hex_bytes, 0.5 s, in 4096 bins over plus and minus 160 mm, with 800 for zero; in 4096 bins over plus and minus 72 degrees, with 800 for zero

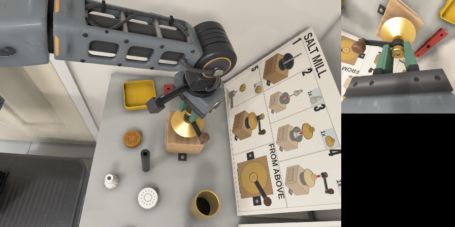R 85 452 267, 0 100 0, -65 0 76, 25. Camera 1380, 7 87 49, 100 -8 0

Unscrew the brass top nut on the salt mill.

8008008008047FC207FF1
